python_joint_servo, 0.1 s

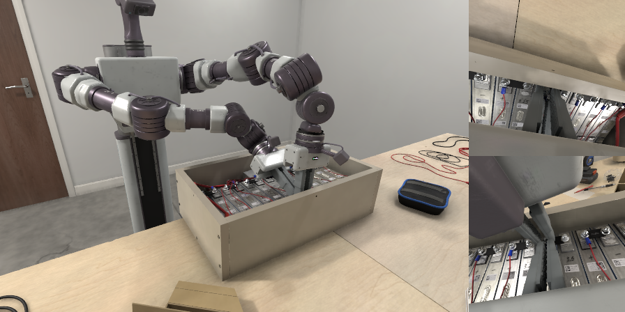R joints 78 -24 -88 51 -44 -66 -51, 669 235 108, 87 5 -49, 6 -100 0, 4. L joints 104 15 -125 41 -70 36 -59, 682 237 104, 7 -12 -99, 2 -99 12, 13. Torso joints 651. Camera 1075 -174 443, -81 46 -38, 49 87 -1
right.servo_j([1.361, -0.411, -1.539, 0.895, -0.764, -1.158, -0.895])
right.gripper.move(0.004)
left.servo_j([1.808, 0.261, -2.186, 0.712, -1.230, 0.634, -1.025])
left.gripper.move(0.013)
torso.move(0.651)

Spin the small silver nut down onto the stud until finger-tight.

right.servo_j([1.362, -0.409, -1.541, 0.888, -0.760, -1.144, -0.902])
right.gripper.move(0.000)
left.servo_j([1.783, 0.173, -2.314, 0.564, -1.204, 0.783, -1.055])
left.gripper.move(0.014)
